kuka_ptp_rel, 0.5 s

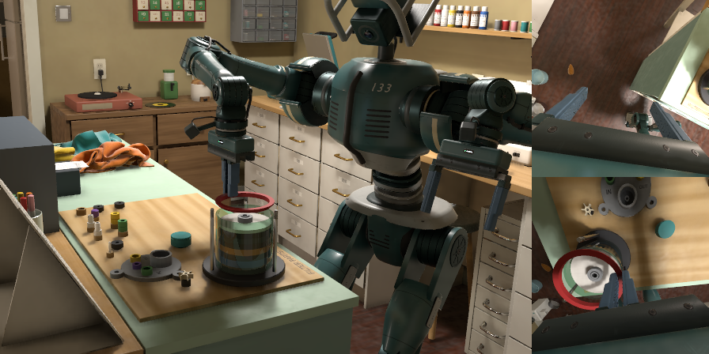R joints 110 22 -106 93 -72 81 -104, 461 -64 174, -1 -1 -100, -15 -99 1, 9. L joints 129 97 -108 127 -91 92 -150, 359 407 220, 34 0 -94, 0 -100 0, 110. Torso joints 355. Base. Camera 1332 928 575, -67 -69 -27, -72 70 2

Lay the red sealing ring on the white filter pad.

R: PTP_REL {A1 -0.60, A2 0.08, A3 -0.37, A4 0.47, A5 -0.64, A6 -0.70, A7 0.35}
R: GRIP(6.0)
